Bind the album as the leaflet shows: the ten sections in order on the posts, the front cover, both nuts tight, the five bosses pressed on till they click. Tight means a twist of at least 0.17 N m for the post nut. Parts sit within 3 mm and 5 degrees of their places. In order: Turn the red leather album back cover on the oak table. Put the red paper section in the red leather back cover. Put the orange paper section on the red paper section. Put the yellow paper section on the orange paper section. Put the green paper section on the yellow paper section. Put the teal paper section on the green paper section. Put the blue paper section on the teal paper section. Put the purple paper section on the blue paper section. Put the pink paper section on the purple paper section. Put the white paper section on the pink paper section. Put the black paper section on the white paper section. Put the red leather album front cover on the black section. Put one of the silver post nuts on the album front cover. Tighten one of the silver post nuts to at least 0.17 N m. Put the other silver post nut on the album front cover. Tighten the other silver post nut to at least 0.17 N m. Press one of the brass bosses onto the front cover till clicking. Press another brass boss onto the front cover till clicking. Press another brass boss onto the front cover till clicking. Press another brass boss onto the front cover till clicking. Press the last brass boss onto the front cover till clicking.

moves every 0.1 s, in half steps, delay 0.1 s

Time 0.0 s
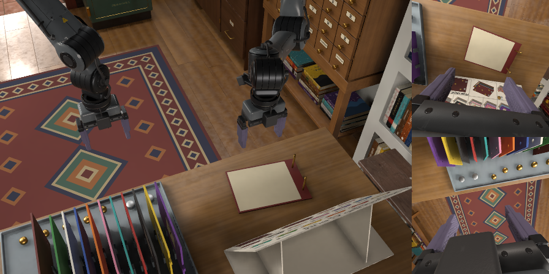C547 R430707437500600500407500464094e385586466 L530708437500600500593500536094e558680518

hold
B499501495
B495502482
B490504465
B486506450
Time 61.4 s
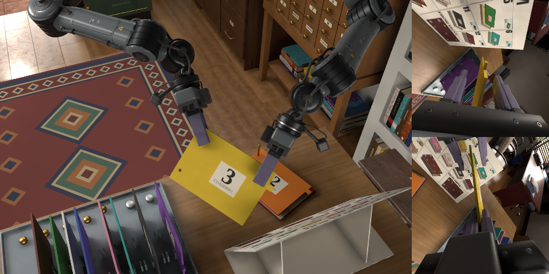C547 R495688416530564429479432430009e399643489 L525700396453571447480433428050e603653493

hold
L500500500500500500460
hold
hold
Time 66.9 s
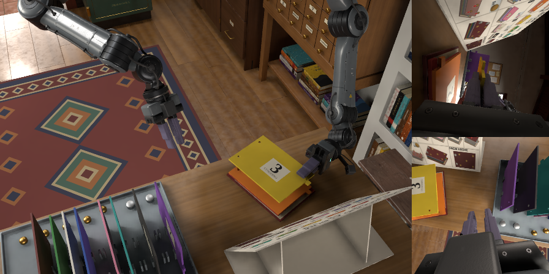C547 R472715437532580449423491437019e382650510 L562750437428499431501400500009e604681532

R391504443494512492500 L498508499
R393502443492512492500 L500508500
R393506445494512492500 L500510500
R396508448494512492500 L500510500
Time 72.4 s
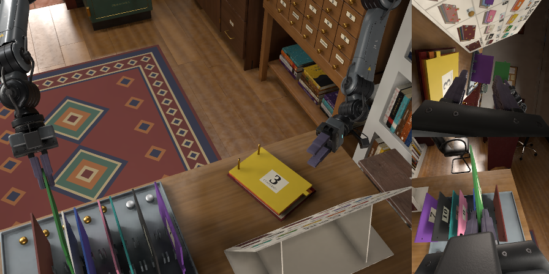C547 R408692390528564429411491456009e373634512 L568735442432519429481402492050e630663544

R615478534489474526500 L456422450524492496500
R614476532489474526500 L449426444528490495500e511470460
R614478532489474526500 L444434441531490494500e501480446
R613486534489474524500e520504472 L443434436531490494500e489490437
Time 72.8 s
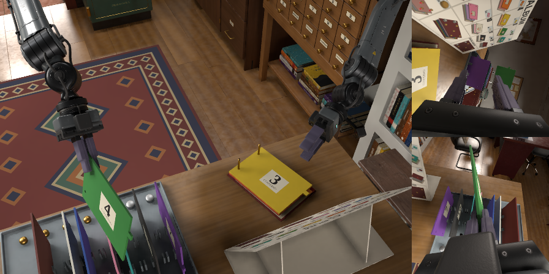C547 R433688398528564429424470442009e374634511 L559718432438534430479406473050e635655538

R611494533489476524500e526508468 L443436438533488495500
R608498530489476524500e533514464 L443436438533488493500
R610502531489476524500e538518461 L443434438533490493500
R608504530489476524500e545518459 L444434441533490495500
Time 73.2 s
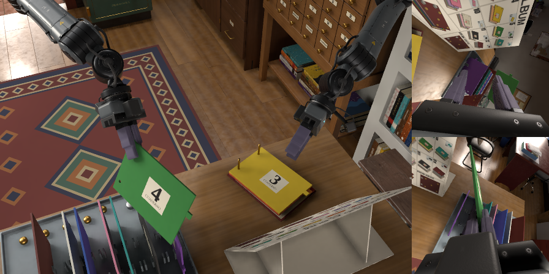C547 R458686405529564429444452433009e379636504 L546704419445553435479416449050e630654523

R607504532489476524500e550514456 L445438445531490494500
R607506532489478524500 L456452457524492494500
R602504529490478522500 L471468471518494497500
R580504525493482517500 L481496480
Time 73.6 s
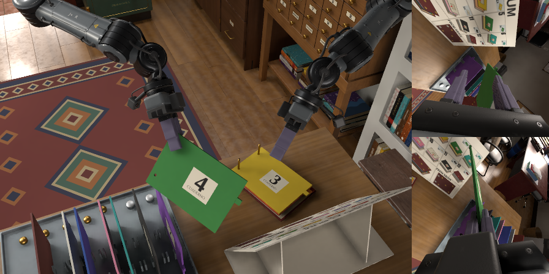C547 R485687413529564429469436430009e394641492 L534690406453569445480431430050e615649499

R553502517495488511500 L481518480
R525500507 L474538474
R508500502 L468546466
R500498500500500500500 L471540469500500500500
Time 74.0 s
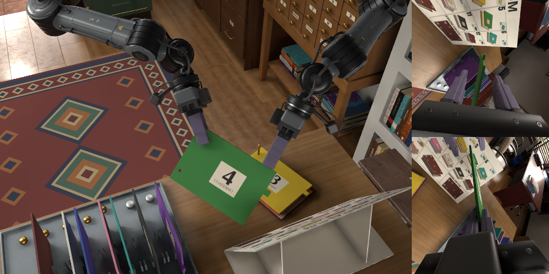C547 R495688416530564429479432429009e398642489 L530693401453571447480433428050e610650496

L481528478
L495516488
R500500500
hold
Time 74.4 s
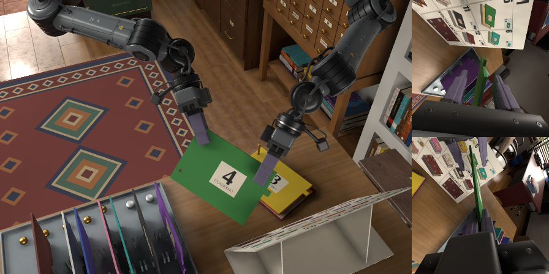C547 R495688416530564430480432429009e399642489 L525700396453571447480433428050e604652493

hold
L500500500500500500460
L500500500500500500460
L500500500500500500460
hold
L500500500500500500463
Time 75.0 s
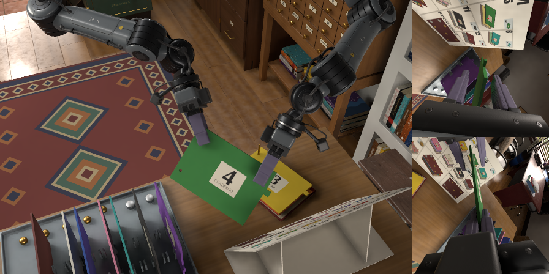C547 R495688416530564430480432429009e398642489 L525700396453571447480433428030e604652493

hold
hold
hold
R501498498498502499500
hold
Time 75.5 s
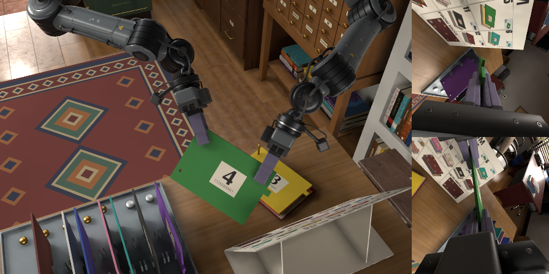C547 R495688416530565430480432429009e398642489 L525700396453571447480433428009e604652493

hold
R500500500500500500521
hold
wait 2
R500500500
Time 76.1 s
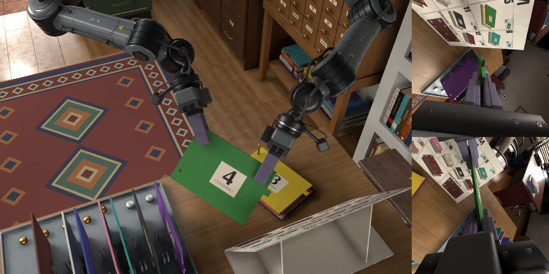C547 R495688416530565430480432429020e399642489 L525700396453571447480433428009e604652493

hold
R499498502 L500498500
R494488513
R489476526
R479460544
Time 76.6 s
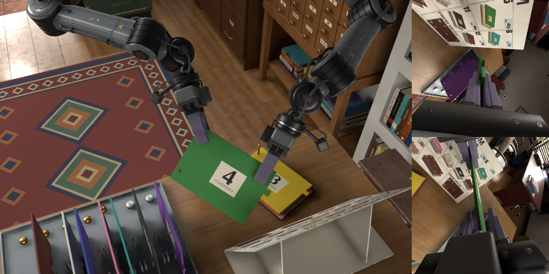C547 R494687417530564430480432429030e398642489 L525700396454571447480433428009e604652493

R477450554e475478508
R481460545
R488476528 L502500501
R493490517502502501500 L512510510495502503500
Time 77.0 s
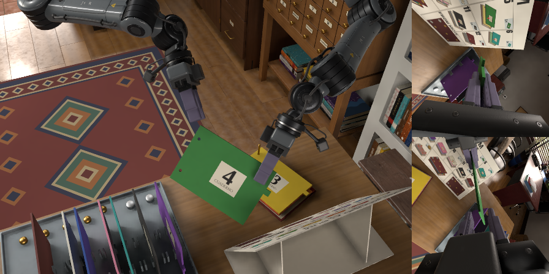C547 R490677428530564429480432430030e392638491 L525700396454571447480433428009e604652493

R497494510502502499500 L523522521488504507500
R500498508 L538540536478506511500
R498500508 L551552548470506512500
R500500508502502501500 L557558555467508514500
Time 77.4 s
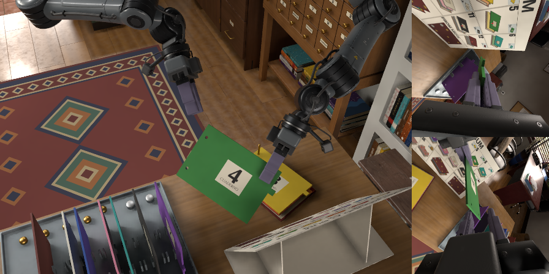C547 R489676430530565430479433429030e392638491 L532707402448562441482424437009e614658507

R500498506 L559560556467508514500
R499496504 L560558552465508515500
R496496505501500498500 L558560554465508515500
R498498508 L557560555467508514500
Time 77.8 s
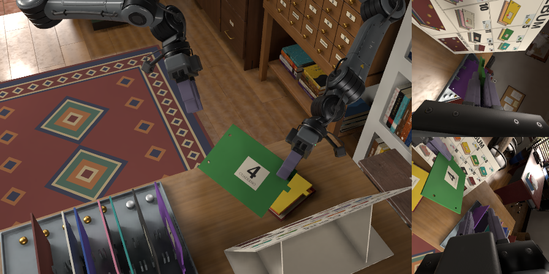C547 R489675431529565430478433429030e393637491 L543718412440542432486411457009e622663521

R498498506502502499500 L556560551467508514500
R500498506 L550558543472508511500
R500500508502502499500 L539554538476506510500
R503514513507506496500 L531552531481504509500
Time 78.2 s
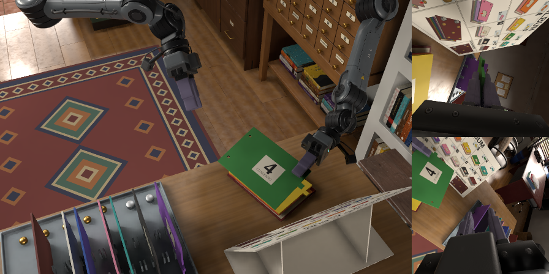C547 R489675433529566431476435428030e393637491 L556732425432518429493402482009e619670532

R511534522513510491500 L527552528483504508500
R520560531521518485500 L528550525484504506500
R527582539530526481500 L526548524486504506500
R531592544535528479500 L519538520488502505500
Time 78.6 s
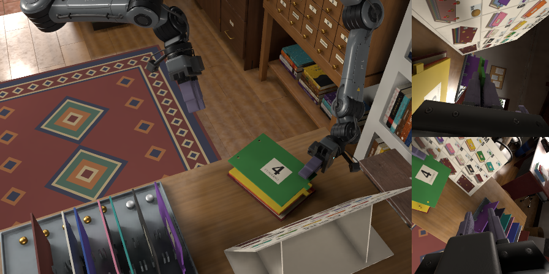C547 R491682437529570435466444424030e396641490 L562742430429506430498400494009e612676532

R533594547534528476500e525546513 L513524512493500504500
R531594546534528476500 L507512506497500503500
R529590544533528478500
R524570534526522482500
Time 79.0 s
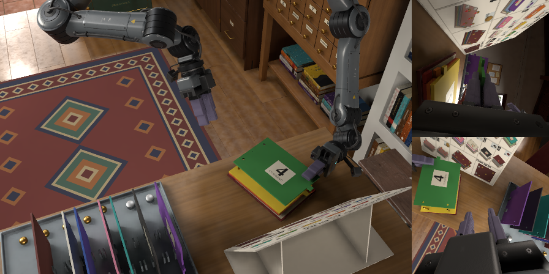C547 R498703447529581449442472423030e402652493 L565748434428499430501400500009e604680530

R516546523518514488500
R507522512510506494500
R503506503503502497500
hold
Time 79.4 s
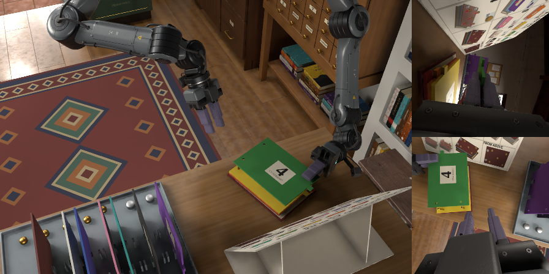C547 R502714453531585458431489428030e404658496 L565748434428499430501400500009e604680530

hold
R480500488498502499489 L494502507
R457500475495506496500 L490504514
R428502461494512492500 L486506519500500500500
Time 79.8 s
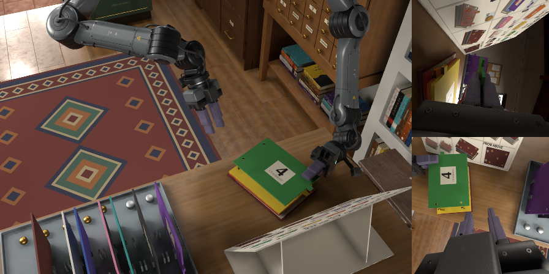C547 R499714451531584456430489429030e400657499 L565749434428499430501400500009e604680531

R407504447493516490500e421470546 L487506517
R395504437491516489500e422464549 L491502510
R393502437491516487500e430466551 L495500503
R394504439491518487500e443470548 L499504502
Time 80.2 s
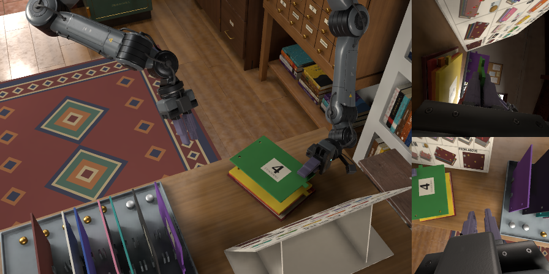C547 R481715441532580449423491437019e387652506 L562750437428499430500400500009e604680533

R396506440489518489500e455474541 L501506502
R402512441491516489500 L500506500
R407518445493516490500 L500508500
R413524448493514490500 L501508498
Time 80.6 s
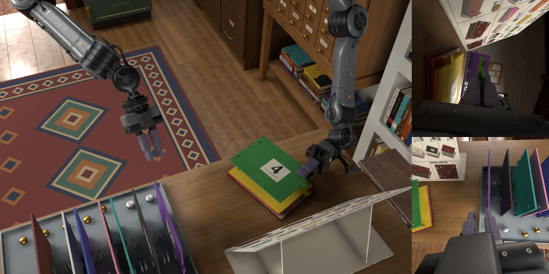C547 R459717428532573440415494448019e377647515 L562751438428499430501400500009e604681532

R417530454492514492500 L500510500
R419530455492514492500 L500510500
R423528456492512492500 L500506500
R437522466493510494500
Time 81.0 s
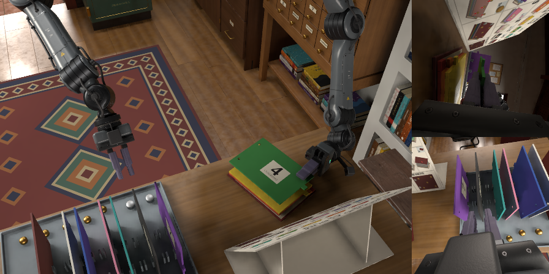C547 R440723417530567432409498458019e375647519 L562753438428499430501400500009e601682531

R458514478497508497500
R480508488499504498500
hold
hold
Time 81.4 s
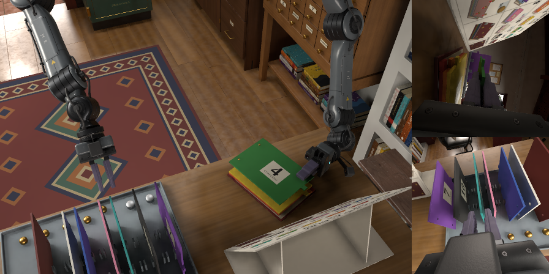C547 R430726411529564429407500463019e376648520 L562753438428499430501400500009e600682531

hold
R501508498 L500502500499500498500
R502516494 L500502500500500494500
R506526485e517512482 L500504500499498489500
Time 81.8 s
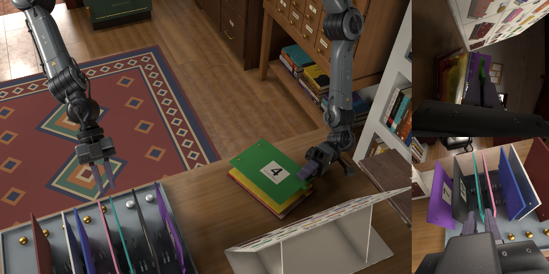C547 R430727411528564429407500463019e376649520 L562753437428499430500400501009e600682530

R513534477 L502506501498498485500
R513536468500502500500 L500506500497498482500
R514536464 L500508500497498481500
R511528470 L500510500497498481500
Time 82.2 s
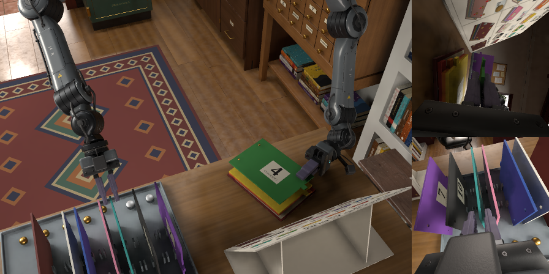C547 R433735405528564429407500464019e381653515 L562753438429504430494400501010e603681532

R506518479
R503508490 L500508500497500487500
hold
hold
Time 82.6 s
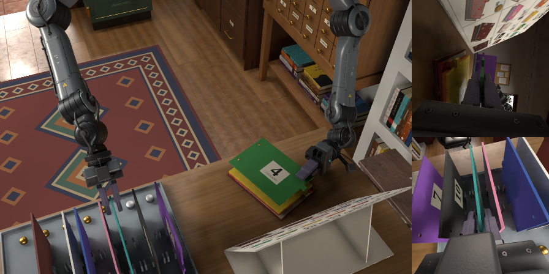C547 R434738401528564429407500464019e387656511 L562754437429507430489401501011e605680532

hold
L501504502498500493500
L501504502499500498500
L501500502499500502500
L502498501500500506500
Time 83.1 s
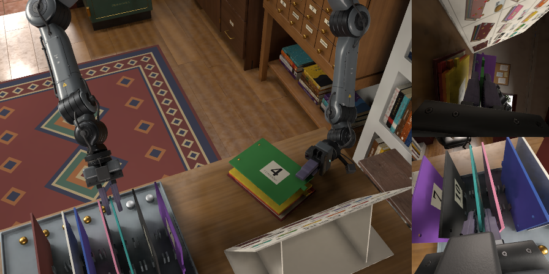C547 R434738401528564429407500464019e387656511 L562753438429505430492400501010e604680532

R500500500 L502498501500500508500
L502496501500500508500
L501492498501498511500
L501496498502500509500
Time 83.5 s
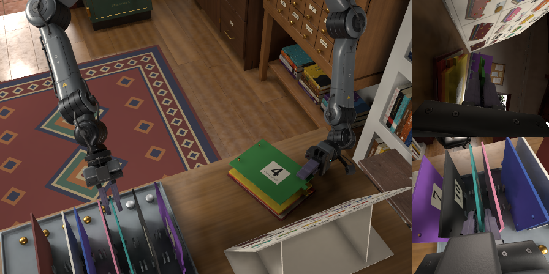C547 R434738401528564429407500464019e387656511 L563753438429501430498400501009e603681532

L500502500501500504500
L500506500
L500508500
L501508498
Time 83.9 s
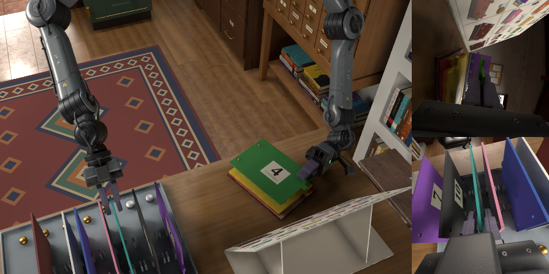C547 R434738401528564429407500464019e387656511 L563753438429499430500400501009e600682531

L501508498
L500506500
L500504500
hold
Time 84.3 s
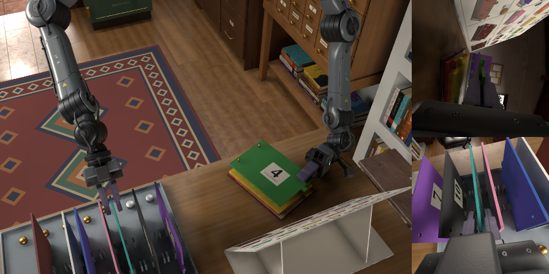C547 R434738401528564429407500464019e387656511 L563755438429499430500400501009e598682529

hold
hold
L500500500501500498500
L500498500499500496500
L500498500498500491500
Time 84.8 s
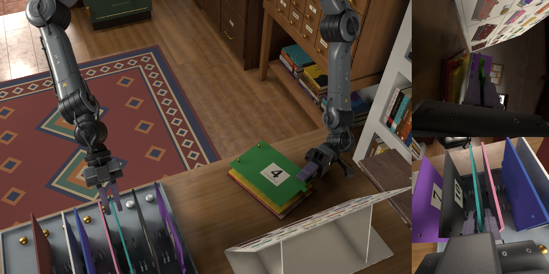C547 R434738401528564429407500464019e387656511 L563755437429500430499400500009e598682529

L500498500499500489500
L500498500499500487500
L500498500497500487500
L500498500499500489500
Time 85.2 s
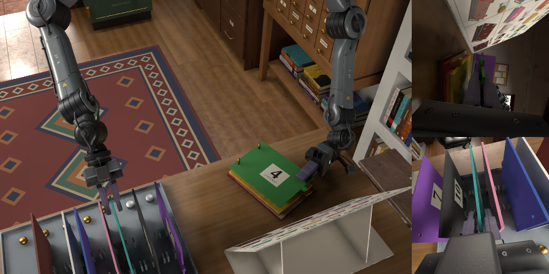C547 R434738401528564429407500464019e387656511 L562755438429506430490401502009e604680532

L498498499500500494500
L500498500
hold
hold
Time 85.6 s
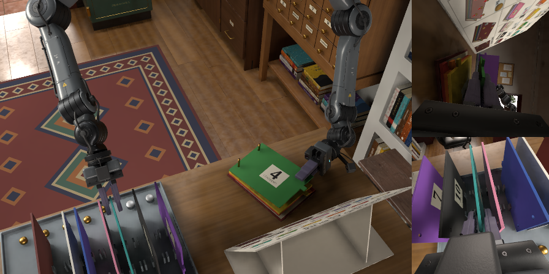C547 R434738401528564429407500464019e387656511 L562755438429509430485401502009e606679532

R500500500500500500481 L500500500500500500532
hold
hold
hold
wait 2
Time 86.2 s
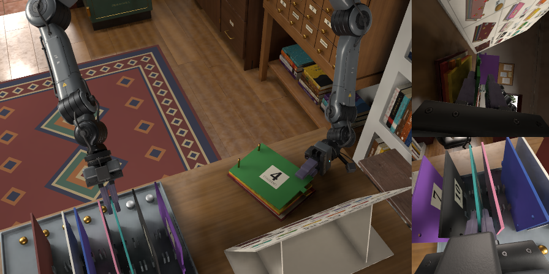C547 R434738401528564429407500464009e387656511 L562755438429509430485401502030e606679532

hold
hold
R500498500 L502500501
R500488500 L507500506
R500474500 L515498514
